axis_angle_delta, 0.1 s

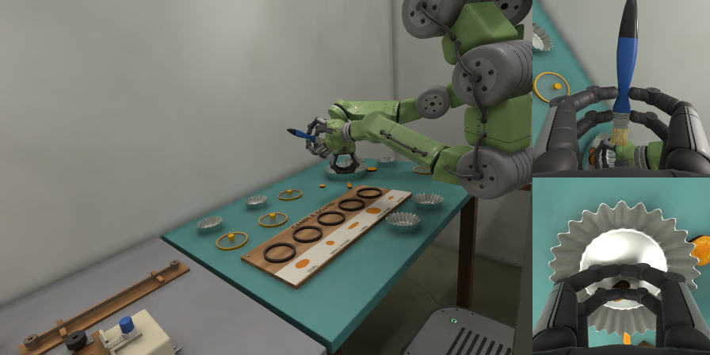R 545 -88 10, 6 -8 -100, -79 -61 0, 0, tips 18 -8 131, 18 5 131, -18 6 130, -18 -6 130. L 511 136 206, 99 -2 -17, 15 -43 89, 10, tips 18 15 130, 18 -11 130, -18 -18 130, -18 19 130. Base. Camera -169 890 413, 75 -59 -30, -65 -74 -15

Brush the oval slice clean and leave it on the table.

right position: 0.2 -0.2 -0.1; rotation: -0.70 -0.71 -0.03 0.3; thumb: 0.0 0.2 -0.1; index: 0.0 -0.3 -0.2; middle: 0.0 -0.2 -0.1; ring: 0.0 0.2 -0.1
left position: 0.0 0.0 0.0; gripper: 0.0; thumb: 0.0 -0.5 -0.3; index: -0.3 1.0 -0.6; middle: -0.3 0.8 -0.3; ring: -0.3 -1.0 -0.4
base: 0.0 0.0 0.0
